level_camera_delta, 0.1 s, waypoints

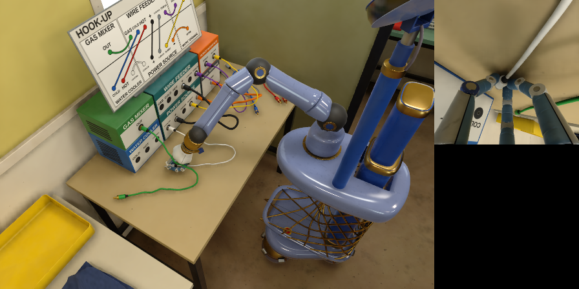R -239 1092 800, -52 85 2, -3 0 -100, 10, tips 0 -22 151, 6 6 146, -7 6 146. Base. Camera 1911, -3 76 64, 100 4 0

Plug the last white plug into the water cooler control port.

R499476501499500499514t500541475i470481473m531480471 B500500500
